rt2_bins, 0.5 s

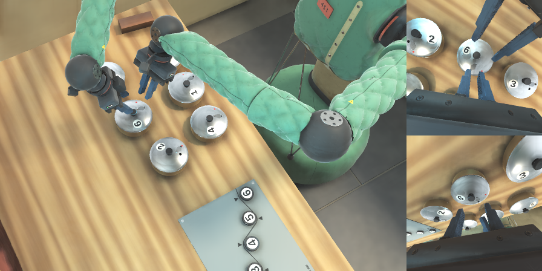R 824 -146 113, -42 17 -89, -38 -92 1, 44. L 757 -145 102, 43 10 -90, 18 -98 -2, 16. Camera 1205 551 1470, -32 -32 -89, -79 62 6

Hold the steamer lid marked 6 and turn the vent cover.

0 127 133 120 129 128 142 153 129 130 121 129 130 139 218
